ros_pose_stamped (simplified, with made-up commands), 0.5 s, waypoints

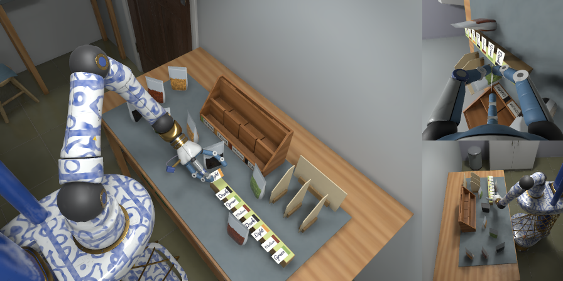R 430 -55 122, 12 -82 -55, 43 55 -72, 46, tips 0 -11 146, 7 4 145, -64 37 146. Base. Camera 47 -488 1078, 41 46 -79, 74 -67 0
pose: {position: {x: 0.4303, y: -0.0546, z: 0.1223}, orientation: {x: 0.170, y: 0.865, z: -0.445, w: 0.157}}
gripper: {position: 0.0458}
thumb: {thumb_x: 0.0000, thumb_y: -0.0114, thumb_z: 0.1458}
index: {index_x: 0.0070, index_y: 0.0039, index_z: 0.1454}
middle: {middle_x: -0.0636, middle_y: 0.0367, middle_z: 0.1463}
base: {forward: 0.0000, left: 0.0000, turn_left: 0.000}

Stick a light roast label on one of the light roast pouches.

pose: {position: {x: 0.4289, y: -0.0151, z: 0.1446}, orientation: {x: 0.234, y: 0.867, z: -0.414, w: 0.147}}
gripper: {position: 0.1174}
thumb: {thumb_x: 0.0000, thumb_y: -0.0541, thumb_z: 0.1471}
index: {index_x: 0.0636, index_y: 0.0368, index_z: 0.1393}
middle: {middle_x: -0.0706, middle_y: 0.0407, middle_z: 0.1462}
base: {forward: 0.0000, left: 0.0002, turn_left: 0.000}
